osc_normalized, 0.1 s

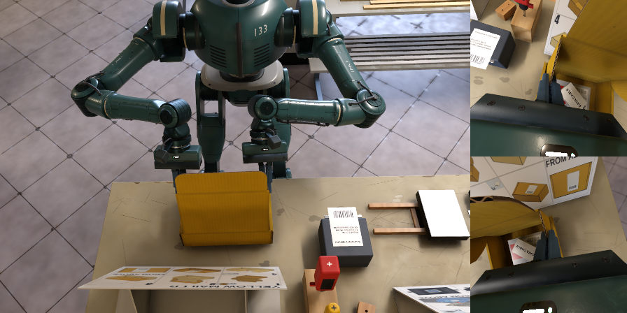R 552 -156 180, 51 -2 -86, -5 -100 -1, 2. L 538 63 168, 67 3 -74, 5 -100 0, 2. Base. Camera 1124 22 1090, -60 -3 -80, 0 100 -4

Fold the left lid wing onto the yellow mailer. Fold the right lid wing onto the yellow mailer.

[-0.042, 0.001, -0.030, 0.001, -0.107, -0.006, 1.00, -0.035, -0.002, -0.040, 0.006, -0.105, 0.003, 1.00, 0.000, 0.000, 0.000]
